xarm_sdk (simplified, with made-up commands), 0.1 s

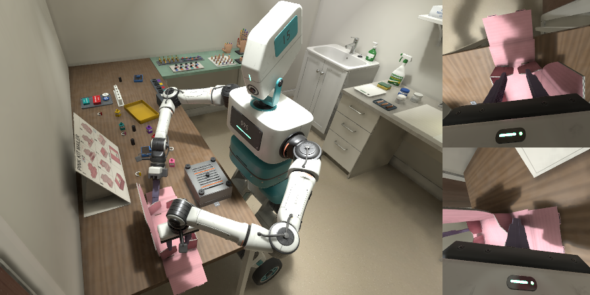R 513 -92 26, 35 53 -77, -40 -66 -63, 0. L 510 155 73, -2 -19 -98, 99 -13 1, 52. Base. Camera 675 641 953, -43 -64 -64, -85 52 5
right.set_servo_cartesian([512.6, -92.4, 26.1, -140.7, -0.9, -32.1])
right.set_gripper_position(0)
left.set_servo_cartesian([509.8, 155.0, 72.5, 179.5, 11.3, 82.2])
left.set_gripper_position(348)
base.move(0.0, 0.0, 0.0)

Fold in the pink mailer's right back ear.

right.set_servo_cartesian([506.5, -55.1, 26.8, -139.0, -4.8, -32.2])
left.set_servo_cartesian([508.4, 156.6, 60.2, 180.2, 10.9, 82.3])
left.set_gripper_position(362)
base.move(0.1, 0.0, 0.0)
